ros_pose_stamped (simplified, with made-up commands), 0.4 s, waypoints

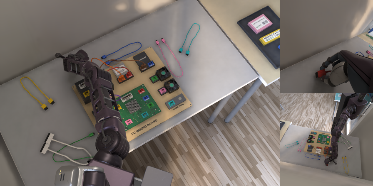R 445 -629 29, 28 -9 -95, -31 -95 0, 0, tips 9 29 104, 23 48 106, 5 37 57, -8 34 52, -17 33 47. Base. Camera -74 105 1583, 9 -39 -92, -95 -31 3
pose: {position: {x: 0.4452, y: -0.6291, z: 0.0289}, orientation: {x: 0.976, y: -0.154, z: 0.149, w: 0.025}}
gripper: {position: 0.0001}
thumb: {thumb_x: 0.0088, thumb_y: 0.0294, thumb_z: 0.1039}
index: {index_x: 0.0229, index_y: 0.0477, index_z: 0.1059}
middle: {middle_x: 0.0053, middle_y: 0.0366, middle_z: 0.0574}
ring: {ring_x: -0.0082, ring_y: 0.0337, ring_z: 0.0517}
little: {little_x: -0.0173, little_y: 0.0332, little_z: 0.0469}
base: {forward: 0.0000, left: 0.0000, turn_left: 0.000}

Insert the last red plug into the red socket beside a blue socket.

pose: {position: {x: 0.4453, y: -0.6299, z: 0.0355}, orientation: {x: 0.977, y: -0.153, z: 0.149, w: 0.024}}
gripper: {position: 0.0000}
thumb: {thumb_x: 0.0146, thumb_y: 0.0460, thumb_z: 0.0979}
index: {index_x: 0.0168, index_y: 0.0315, index_z: 0.0989}
middle: {middle_x: 0.0053, middle_y: 0.0366, middle_z: 0.0538}
ring: {ring_x: -0.0082, ring_y: 0.0337, ring_z: 0.0491}
little: {little_x: -0.0173, little_y: 0.0331, little_z: 0.0444}
base: {forward: -0.0001, left: -0.0001, turn_left: 0.000}
